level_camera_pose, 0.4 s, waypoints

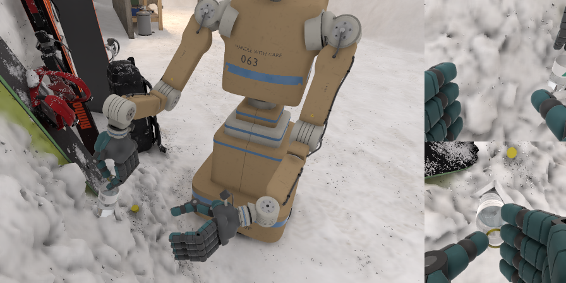R -320 623 713, -24 97 1, 94 24 -23, 15, tips 0 -23 180, 43 18 183, 14 18 183, -14 18 183, -43 18 183. L -66 652 518, -98 15 -14, -15 -1 99, 99, tips 0 64 180, 43 -61 183, 14 -61 183, -14 -61 183, -43 -61 183. Camera 1112, 3 55 84, 100 -5 0
R420656428476597501594524477015t500500500i500500500m500500500r500500500l500500500 L484663380402515486485499599099t500500500i500500500m500500500r500500500l500500500

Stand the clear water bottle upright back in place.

R411657430492600499597508477000t500518492i500493497m500491497r500491497l500493497 L484663379402515486486499599101t500501500i500499500m500499500r500499500l500499500
